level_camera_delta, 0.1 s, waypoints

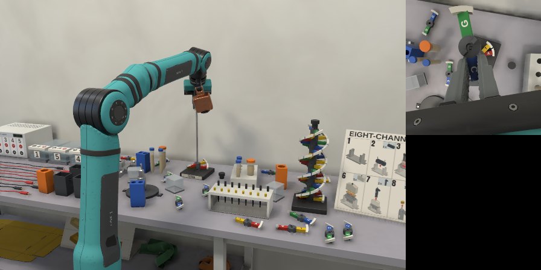R -27 267 1542, -4 89 46, 100 0 8, 13. Base. Camera 590, 0 25 97, 100 1 0

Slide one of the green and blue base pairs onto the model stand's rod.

R500507500500500499488 B500500500
